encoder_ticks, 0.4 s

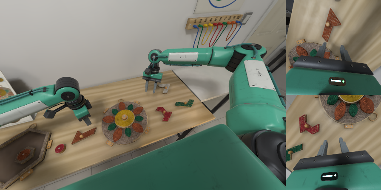R joints 98 50 -103 105 -67 82 -92, 520 -213 898, -28 21 -94, 59 81 0, 40. L joints 81 44 -83 125 86 -100 11, 445 174 886, -4 10 -99, 93 36 0, 48. Torso joints 555. Base. Camera 129 -26 1343, 62 -22 -75, -33 -94 0
3158,2611,878,3237,1289,2979,997,40,2965,2549,1106,3470,3026,906,2177,48,555,0,0,2048

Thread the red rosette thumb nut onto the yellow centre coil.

3158,2611,878,3237,1289,2979,996,40,2936,2673,1139,3506,3051,945,2665,48,555,0,0,2048
